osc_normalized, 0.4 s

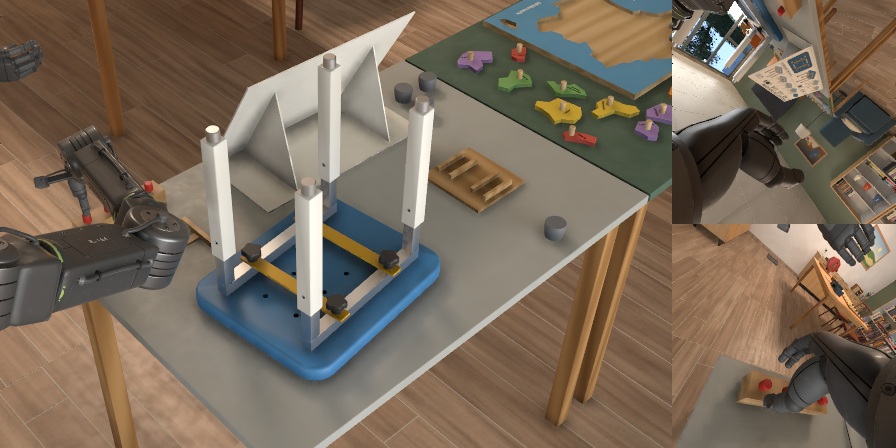R 535 123 91, 1 1 -100, 60 80 1, 46, tips 13 10 105, 20 69 105, 5 69 105, -8 34 56, -18 33 50. L 690 374 239, 99 15 3, -15 99 5, 43, tips 12 -11 105, 17 -67 105, 3 -67 105, -10 -67 102, -24 -69 92. Base. Camera -378 -938 1203, 65 38 -66, 51 -86 1

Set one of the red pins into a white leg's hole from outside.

[0.002, -0.010, 0.000, 0.000, 0.000, 0.000, -0.15, 0.000, 0.000, 0.000, 0.000, 0.000, 0.000, 0.000, 0.000, 0.000, 0.000, 0.000, 0.000, 0.000, 0.000, 0.000, 0.000, 0.000, 0.000, 0.000, 0.000, 0.000, -0.07, 0.000, 0.000, 0.000, 0.000, 0.000, 0.000, 0.000, 0.000, 0.000, 0.000, 0.000, 0.000, 0.000, 0.000, 0.000, 0.000, 0.000, 0.000]
